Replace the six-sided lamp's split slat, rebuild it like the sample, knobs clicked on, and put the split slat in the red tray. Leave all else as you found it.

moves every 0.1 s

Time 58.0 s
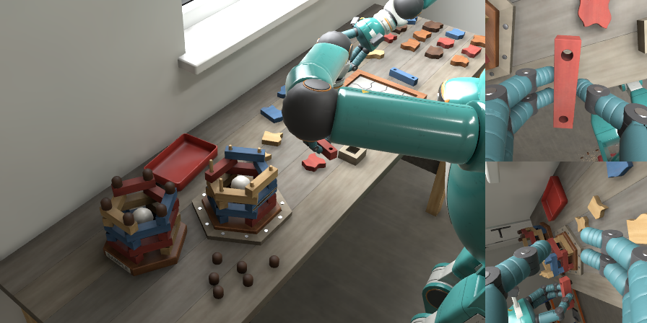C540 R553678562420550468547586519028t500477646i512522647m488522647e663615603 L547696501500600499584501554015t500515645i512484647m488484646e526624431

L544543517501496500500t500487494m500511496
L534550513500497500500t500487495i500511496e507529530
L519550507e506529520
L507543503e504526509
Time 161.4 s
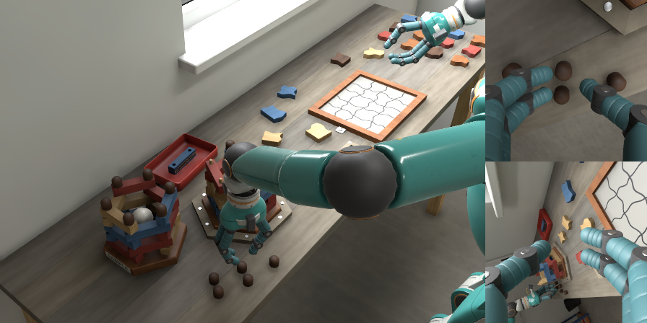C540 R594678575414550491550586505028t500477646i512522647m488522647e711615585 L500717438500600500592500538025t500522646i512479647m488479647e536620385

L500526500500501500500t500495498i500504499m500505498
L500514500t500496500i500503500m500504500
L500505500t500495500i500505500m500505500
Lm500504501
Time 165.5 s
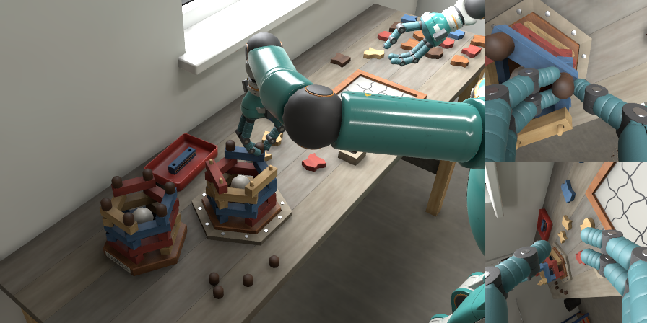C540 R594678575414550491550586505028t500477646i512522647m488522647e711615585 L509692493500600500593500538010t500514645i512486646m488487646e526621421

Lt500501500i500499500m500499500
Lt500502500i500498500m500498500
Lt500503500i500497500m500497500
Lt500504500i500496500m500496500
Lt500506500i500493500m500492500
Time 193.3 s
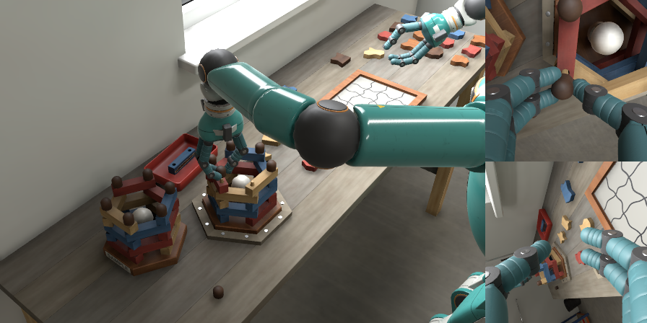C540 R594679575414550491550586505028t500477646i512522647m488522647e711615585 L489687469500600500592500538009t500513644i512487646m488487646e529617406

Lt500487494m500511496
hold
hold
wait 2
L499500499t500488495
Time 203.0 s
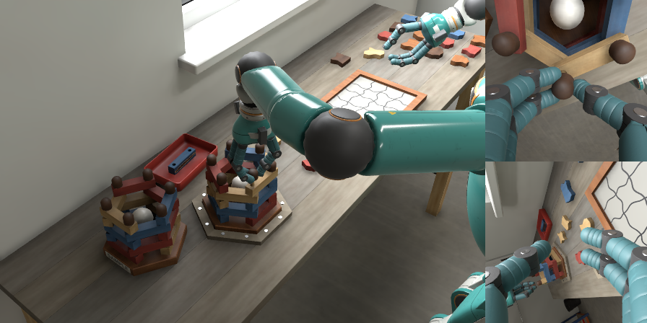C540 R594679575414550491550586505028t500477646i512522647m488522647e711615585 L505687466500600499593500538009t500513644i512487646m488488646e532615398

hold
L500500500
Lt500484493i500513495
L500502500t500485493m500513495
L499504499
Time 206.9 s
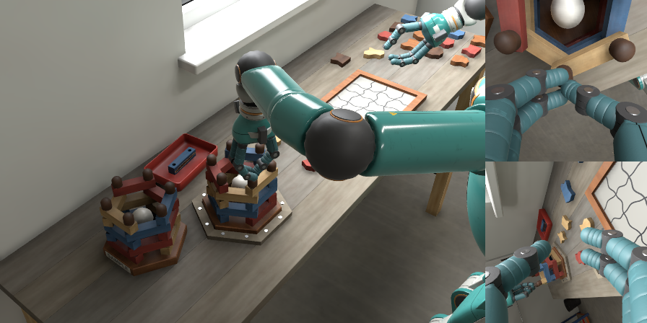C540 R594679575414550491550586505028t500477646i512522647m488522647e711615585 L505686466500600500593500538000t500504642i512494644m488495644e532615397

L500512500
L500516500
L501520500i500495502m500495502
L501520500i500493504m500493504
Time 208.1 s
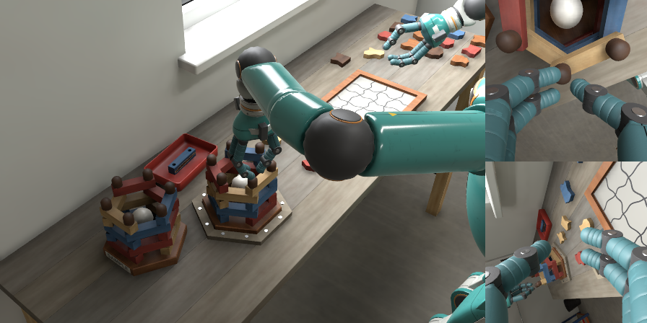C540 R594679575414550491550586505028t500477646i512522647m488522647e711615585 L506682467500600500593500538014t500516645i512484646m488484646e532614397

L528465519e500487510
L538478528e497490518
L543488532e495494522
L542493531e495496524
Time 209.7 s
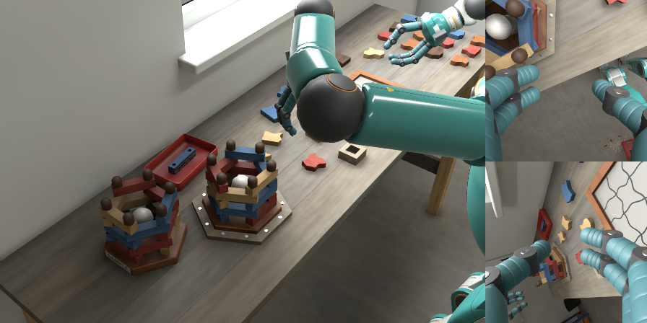C540 R594678575414550491550586505028t500477646i512522647m488522647e711615585 L531669485500600500593500538050t500534645i512467647m488467647e530609410

done
